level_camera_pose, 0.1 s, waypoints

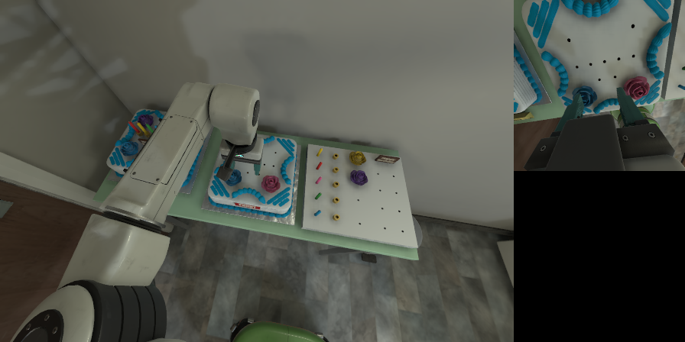R -35 467 240, 0 100 0, 98 0 -18, 63. Base. Head 10 64. Camera 579, 0 90 44, 100 0 0
R491617310500600500598500482063 B500500500 E500500

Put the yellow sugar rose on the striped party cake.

R499617312500600500598500482063
